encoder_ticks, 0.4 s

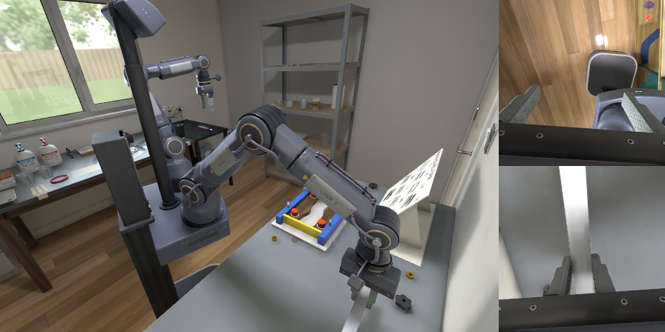R joints 58 32 -9 74 -4 56 98, 270 -677 108, 0 0 -100, -32 95 0, 24. L joints 8 -10 8 93 -19 97 -2, 310 318 415, 0 0 -100, 0 -100 0, 110. Torso joints 574. Base. Camera -112 -847 653, 44 78 -44, 85 -52 -6
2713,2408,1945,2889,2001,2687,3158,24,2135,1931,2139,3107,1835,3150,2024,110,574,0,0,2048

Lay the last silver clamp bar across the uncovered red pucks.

2616,2281,2004,3064,1897,2671,3095,0,2135,1931,2139,3106,1835,3151,2023,110,574,0,0,2048
